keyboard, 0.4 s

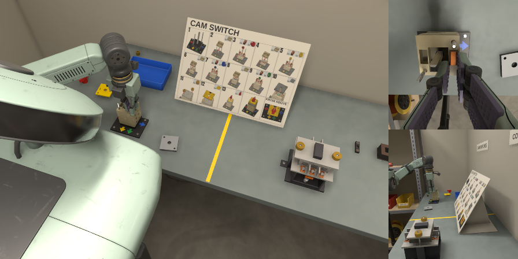R -192 775 659, 2 100 5, 95 0 -31, 10. Base. Camera 885, 2 80 59, 100 -2 0

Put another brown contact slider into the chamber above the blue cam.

> r7 s2 z5
